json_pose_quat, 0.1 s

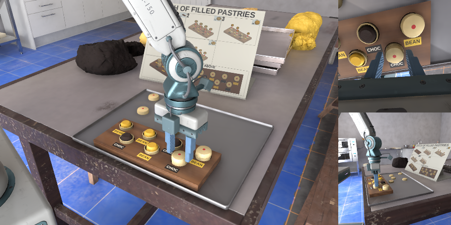R 464 -127 51, 0 0 -100, 20 -98 0, 42. Base. Camera 107 -513 477, 55 65 -52, 76 -65 0
{"arm": {"position": [0.464, -0.127, 0.051], "rotation": [0.001, 0.995, 0.101, 0.000], "gripper": 0.042}, "base": [0.000, 0.000, 0.000]}

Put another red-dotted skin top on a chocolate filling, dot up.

{"arm": {"position": [0.483, -0.110, 0.066], "rotation": [0.001, 0.995, 0.101, -0.001]}}
